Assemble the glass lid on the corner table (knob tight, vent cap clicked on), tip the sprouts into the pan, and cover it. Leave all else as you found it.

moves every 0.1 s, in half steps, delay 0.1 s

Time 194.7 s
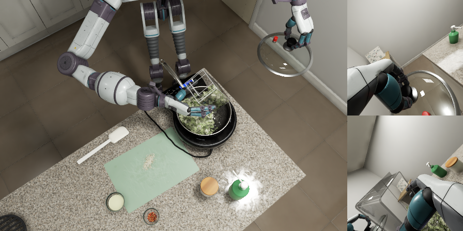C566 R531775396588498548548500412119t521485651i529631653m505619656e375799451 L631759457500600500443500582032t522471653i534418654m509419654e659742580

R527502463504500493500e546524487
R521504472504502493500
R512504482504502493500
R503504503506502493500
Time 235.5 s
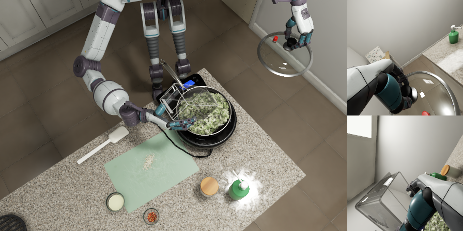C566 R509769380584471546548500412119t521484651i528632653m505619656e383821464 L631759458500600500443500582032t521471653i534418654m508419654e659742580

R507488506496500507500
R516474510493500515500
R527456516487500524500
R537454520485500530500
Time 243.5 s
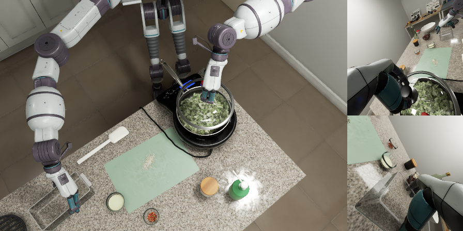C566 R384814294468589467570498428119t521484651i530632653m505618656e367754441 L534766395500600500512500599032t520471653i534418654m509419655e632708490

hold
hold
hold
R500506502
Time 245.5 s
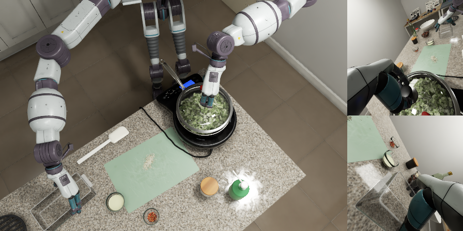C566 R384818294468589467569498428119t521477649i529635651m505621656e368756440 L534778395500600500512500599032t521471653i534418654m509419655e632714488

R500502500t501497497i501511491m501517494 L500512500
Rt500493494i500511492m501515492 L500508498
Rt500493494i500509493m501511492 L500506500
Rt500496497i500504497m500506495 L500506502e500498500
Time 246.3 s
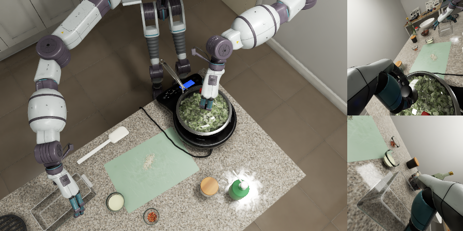C566 R384818294468589467569499428119t522471643i530649641m506645645e368756440 L534783395500600499512501599032t521471653i534418654m509419655e633716487

Ri500497502
Ri500497502
hold
hold
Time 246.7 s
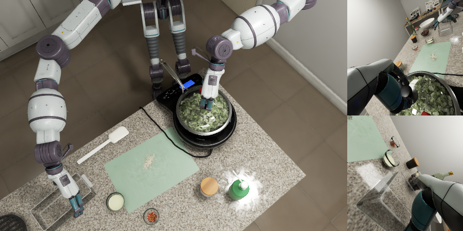C566 R384818294468589467569499428119t522472643i530645643m506645645e368756440 L534783395500600499512501599032t521471653i534418654m509419655e633716487

hold
R502498500
hold
hold
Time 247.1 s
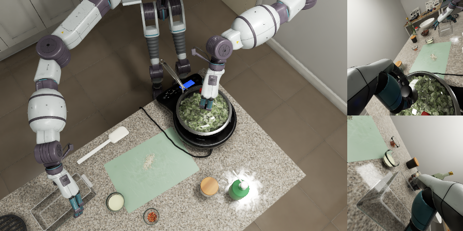C566 R384818294468589467569499428119t522472643i530644644m506645645e368756440 L534783395500600499512501599032t521471653i534418654m509419655e633716487

hold
hold
hold
hold
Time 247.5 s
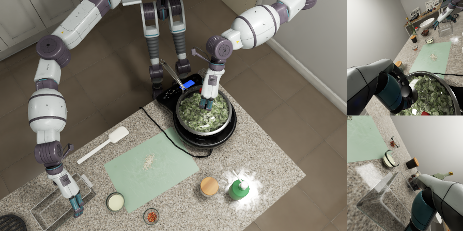C566 R385818294468589467569499428119t522472643i530644644m506645645e368756440 L534783395500600499512501599032t521471653i534418654m509419655e633716487

L500504502t502484497i498510498m500507498
Lt500501500i500501500m500501500
R500500500 Li500499500m500499500
hold
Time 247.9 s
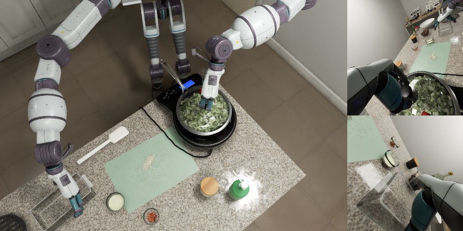C566 R385818294468589467569499428119t522472643i530644644m506645645e368756440 L534783395500600499512501599033t521471653i534417655m509418655e633717487

Lt500500499i500500499m500499500
L500502500t500501500i500499500m500499500
Lt500505500i500495500m500495500
Lt501507500i499491500m500489499
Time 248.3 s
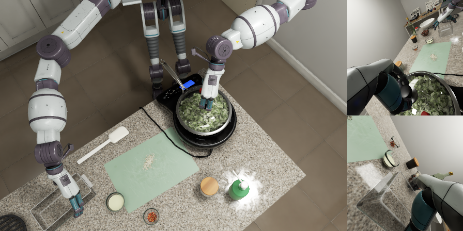C566 R385818294468589467569499428119t522472643i530644644m506645645e368756440 L534783395500600499512501599037t521473653i534415654m509416655e633717487

Lt501508500i499488500m500487499
Lt500506500m500490500
hold
Lt500501500
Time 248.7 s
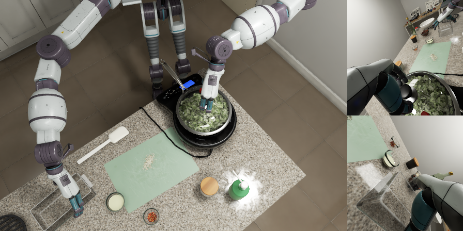C566 R385818294468589467569499428119t522472643i530644644m506645645e368756440 L534784395500600499512501599057t521481653i534403654m509403654e633717487

L500500500
hold
R500488500 L500490500
R500464500e496480501 L500470500
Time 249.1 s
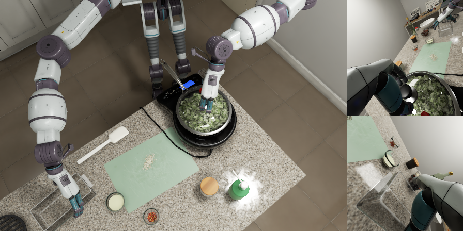C566 R385818294468589467569499428119t522472643i530644644m506645645e368756440 L534784395500600499512501599060t521482653i533402654m509402655e633717487

R500440500e494470501 L499448504
R500430500e496466501 L498436510
R501428504502500498500 L495434521
R503422507503500497500 L491428533
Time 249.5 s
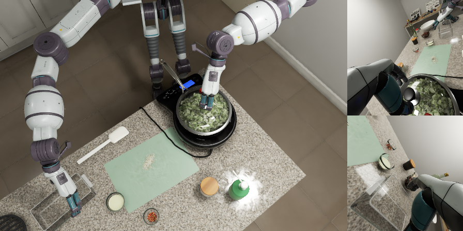C566 R384808294468589467569499428119t522472643i530644644m506645645e367751440 L534775396500600499512501599060t521482653i533402654m509402655e633713489

R507416516510500490500 L485434552e505466524
R510412529518500483500 L479436567e504460528
R512412539524500476500 L477442575e504462528
R512418548528500473500 L478446573e503466525
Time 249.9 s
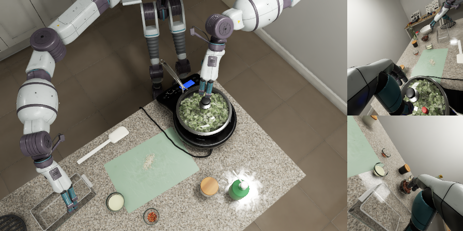C566 R386792298473592473570499428119t522472643i530644644m506645645e366745441 L531761405500600498512501599060t521482653i533402654m509402655e633706493

R514426548528500473500 L482456562e505472524
R514430546528500473500 L486468544
R512438537526500477500 L492482525
R511456527520500482500
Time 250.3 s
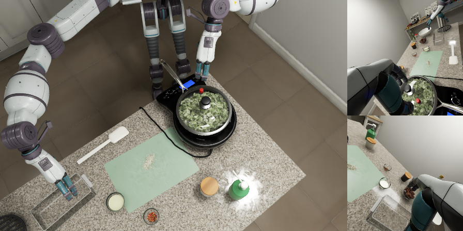C566 R389777308491599490570499428119t522472643i530644644m506645645e367739440 L528752418500600498512502599060t521482653i533402654m509402655e634700498

R509476516515500489500
L500500498
hold
hold
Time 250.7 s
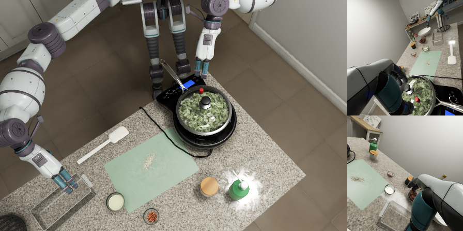C566 R392770312500600500570500428119t522472643i530644644m506645645e369736439 L527751419500600499512501599060t521482653i533402654m509402655e634700498

hold
hold
hold
L500502498
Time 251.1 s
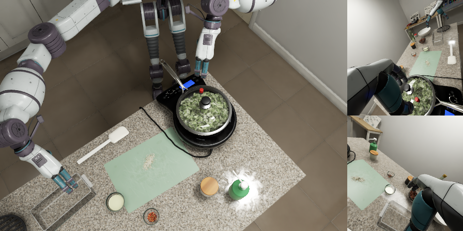C566 R391770313500600500570500428119t522472643i530644644m506645645e370736439 L527751419500600499512501599060t521482653i533402654m509402655e634700498

R500502500
hold
hold
hold
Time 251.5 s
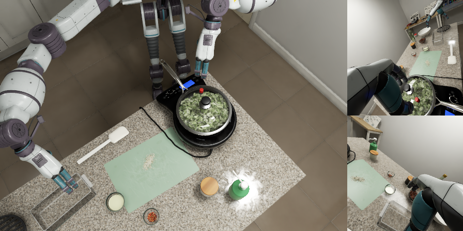C566 R391771313500600500570500428119t522472643i530644644m506645645e370736439 L527751419500600499512501599060t521482653i533402654m509402655e634700498

hold
hold
hold
hold
